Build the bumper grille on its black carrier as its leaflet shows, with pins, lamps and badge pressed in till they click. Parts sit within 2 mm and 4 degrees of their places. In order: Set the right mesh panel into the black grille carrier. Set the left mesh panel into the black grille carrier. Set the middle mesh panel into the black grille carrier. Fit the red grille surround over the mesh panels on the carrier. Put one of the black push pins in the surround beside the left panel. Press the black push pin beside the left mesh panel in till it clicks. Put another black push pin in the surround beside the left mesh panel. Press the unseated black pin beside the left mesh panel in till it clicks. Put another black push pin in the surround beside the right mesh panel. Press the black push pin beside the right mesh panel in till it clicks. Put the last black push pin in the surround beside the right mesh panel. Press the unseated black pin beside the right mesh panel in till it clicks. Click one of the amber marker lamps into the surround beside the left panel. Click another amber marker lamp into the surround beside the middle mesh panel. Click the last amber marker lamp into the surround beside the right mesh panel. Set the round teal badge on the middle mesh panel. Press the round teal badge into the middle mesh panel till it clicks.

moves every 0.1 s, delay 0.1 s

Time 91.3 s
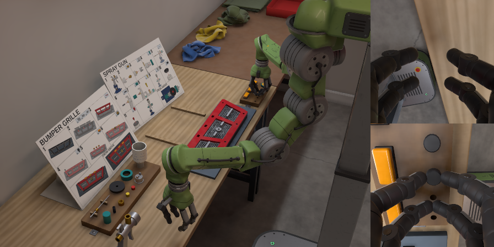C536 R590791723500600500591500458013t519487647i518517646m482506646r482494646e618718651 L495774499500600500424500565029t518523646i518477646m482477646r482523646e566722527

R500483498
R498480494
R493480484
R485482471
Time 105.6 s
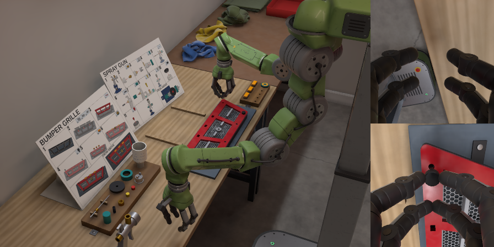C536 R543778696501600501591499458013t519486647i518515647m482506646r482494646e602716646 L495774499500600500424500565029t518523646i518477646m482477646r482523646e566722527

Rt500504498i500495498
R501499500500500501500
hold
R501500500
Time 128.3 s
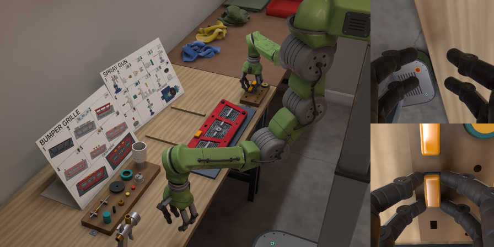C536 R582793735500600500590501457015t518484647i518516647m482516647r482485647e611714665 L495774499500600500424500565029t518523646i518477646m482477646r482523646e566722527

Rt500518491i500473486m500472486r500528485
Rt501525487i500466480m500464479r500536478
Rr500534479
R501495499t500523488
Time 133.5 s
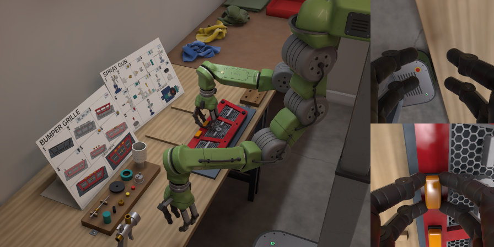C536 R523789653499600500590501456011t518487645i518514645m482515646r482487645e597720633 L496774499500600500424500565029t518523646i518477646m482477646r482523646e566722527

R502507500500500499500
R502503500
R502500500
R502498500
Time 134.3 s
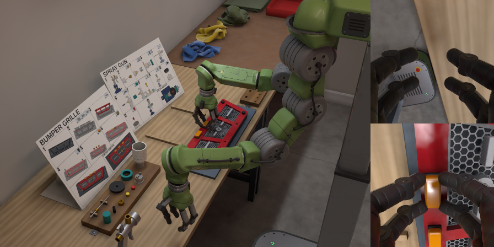C536 R523788653500600500590500456011t518487645i518514645m482514646r482487646e597720633 L495774499500600500424500565029t518523646i518477646m482477646r482523646e566722527

Rt500512495i500482492m500481492r500519492
Rt500501500i500499500m500499500r500501500
Rt500499500i500501500m500501500r500499500
Rt500499500i500501500m500501500r500499500
Rt500499499i500501499m500501499r500499499
Rt500498499i500502499m500502499r500499499
Rt500498499i500503500m500503500r500498499
Ri500502500m500502500
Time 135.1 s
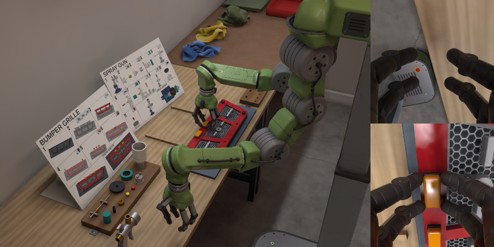C536 R523788653500600500590500456018t518483645i518517645m482517646r482484646e598720633 L495774499500600500424500565029t518523646i518477646m482477646r482523646e566722527

R502494501m500502500r500498500
R503486502t500499501i500502501r500497501
R508484511t500498502i500502501m500502501r500497501
R517488525i500502501
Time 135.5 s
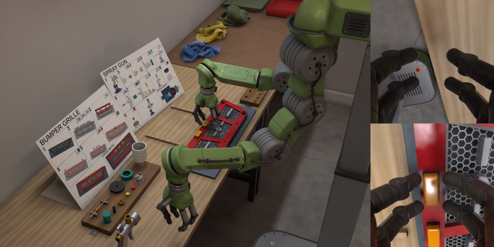C536 R524785654500600500590500456021t518481645i518519646m482520646r482481646e598719633 L495774499500600500424500565029t518523646i518477646m482477646r482523646e566722527

R525493535t500498500r500498500
R529496542t500499500i500501500
R531498545
R531498545
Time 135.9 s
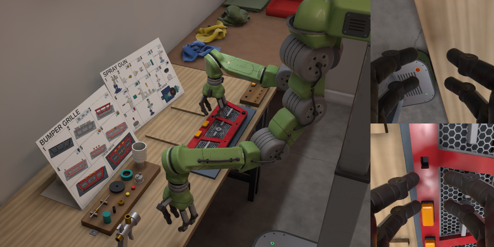C536 R533782667500600500590500456026t518479646i518521646m482521647r482479646e603720635 L495774499500600500424500565029t518523646i518477646m482477646r482523646e566722527

R531499544
R531499544
R531499545
R531499545501499499500
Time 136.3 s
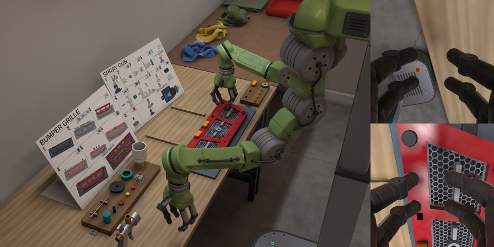C536 R545781685500600500590500456026t518479646i518521646m482521647r482478646e608719640 L495774499500600500424500565029t518523646i518477646m482477646r482523646e566722527

R532500544
R532500544
R531500545
R531500545
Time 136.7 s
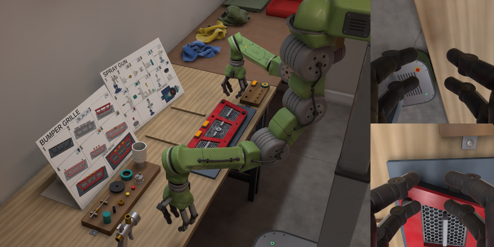C536 R560781707500600500590500457026t518479646i518521646m482521647r482478646e609718647 L495774499500600500424500565029t518523646i518477646m482477646r482523646e566722527

R531500544
R531501544
R531501544
R531502544
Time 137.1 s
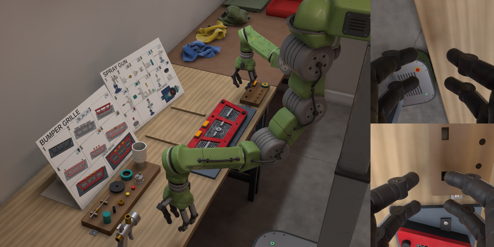C536 R573782726500600500590500457026t518479646i518521646m482521647r482478646e609715659 L495774499500600500424500565029t518523646i518477646m482477646r482523646e566722527

R529503542501499500500
R526505537
R520507528
R511511515
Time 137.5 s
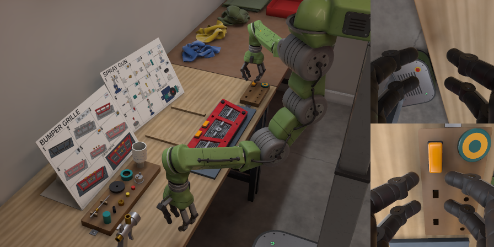C536 R586784745500600499591500458026t518479646i518521646m482521647r482478646e611709673 L495774499500600500424500565029t518523646i518477646m482477646r482523646e566722527

R504510505
R501504500
hold
hold
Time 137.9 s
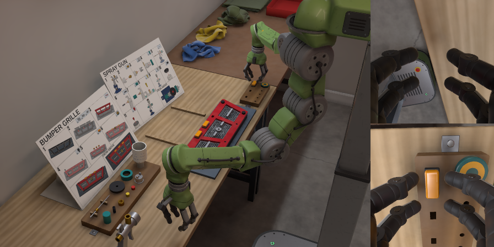C536 R589788749500600500591500458026t518479646i518521646m482521647r482478646e611707678 L495774500500600500424500565029t518523646i518477646m482477646r482523646e566722527

hold
hold
R500506500
R500512499
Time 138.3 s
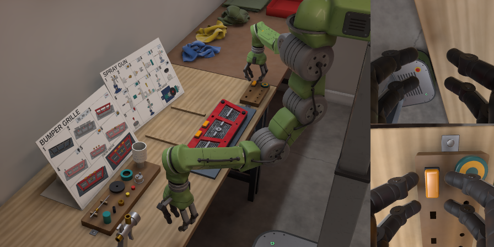C536 R589788749500600500591500458026t518479646i518521646m482521647r482478646e611707677 L495774499500600500424500565029t518523646i518477646m482477646r482523646e566722527

R500512499
R501509499500500501500
R501505499
hold
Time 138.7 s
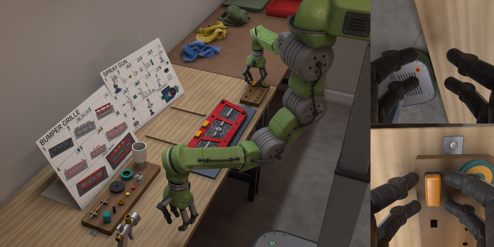C536 R588793749500600500591500458026t518479646i518521646m482521647r482478646e611706679 L495774499500600500424500565029t518523646i518477646m482477646r482523646e566722527

hold
hold
Rt500505500i500496500m500495500r500504500
hold
Rt500505500i500496500m500494500r500504500
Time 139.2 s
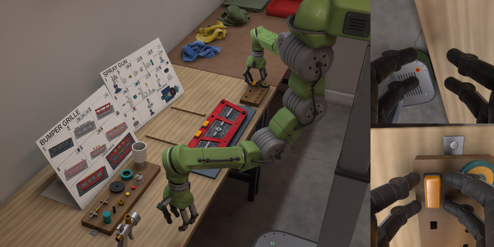C536 R588793749499600500591500458022t518481647i518519646m482519647r482480646e611706679 L495774499500600500424500565029t518523646i518477646m482477646r482523646e566722527

Rt500505500i500496500m500494500r500504500
Rt500505500i500496500m500494500r500504500
Rt500499500i500501500m500499500r500505500
Rt500509496i500487495m500486494r500513495
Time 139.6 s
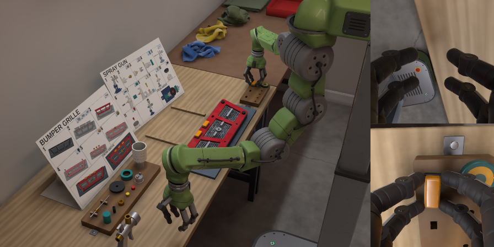C536 R588793749499600500591500458015t518486647i518517647m482515648r482483647e611706679 L495774499500600500424500565029t518523646i518477646m482477646r482523646e566722527

Rt500519491i500473487m500473485r500526487
Rt500526486i500464479m500463477r500534479
Ri500466480m500464478
R501496499t500524487m500465479r500533481
